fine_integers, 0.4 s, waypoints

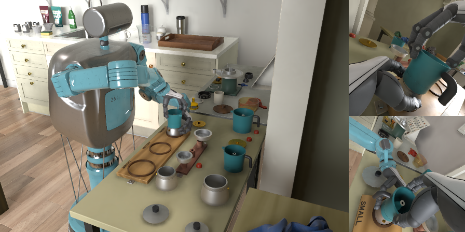R 393 76 121, 0 0 -100, 55 83 0, 62, tips 14 10 124, 24 87 126, 6 86 125. L 396 82 40, -25 -92 -31, -97 26 0, 56, tips 15 -10 124, 24 -79 126, 7 -84 125. Base. Camera 961 -1095 740, -39 81 -44, 90 43 -2
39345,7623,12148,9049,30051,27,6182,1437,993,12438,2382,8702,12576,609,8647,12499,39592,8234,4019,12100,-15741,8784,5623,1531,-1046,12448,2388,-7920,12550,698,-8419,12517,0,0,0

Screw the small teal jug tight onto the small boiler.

39375,7748,12161,20610,23668,16,4735,1855,5081,11399,2263,6512,12382,631,6561,12085,39582,8273,3969,12124,-15757,8807,4160,1690,-5253,11283,2215,-5676,12117,549,-6177,11990,-7,-13,0
